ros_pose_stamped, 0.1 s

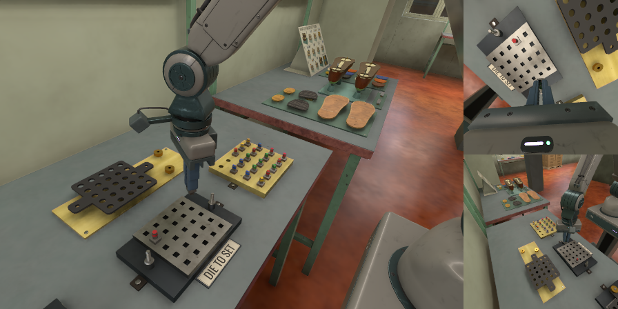R 500 72 106, 0 0 -100, 91 -41 0, 6. Base. Camera 208 360 448, 48 -69 -55, -78 -62 9
pose: {position: {x: 0.4998, y: 0.0725, z: 0.1063}, orientation: {x: 0.840, y: 0.543, z: -0.001, w: 0.002}}
gripper: {position: 0.0059}
base: {forward: 0.0000, left: 0.0000, turn_left: 0.000}

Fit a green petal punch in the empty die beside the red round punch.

pose: {position: {x: 0.4821, y: 0.1231, z: 0.1057}, orientation: {x: 0.747, y: 0.664, z: 0.002, w: 0.000}}
gripper: {position: 0.0000}
base: {forward: -0.0001, left: 0.0000, turn_left: 0.000}
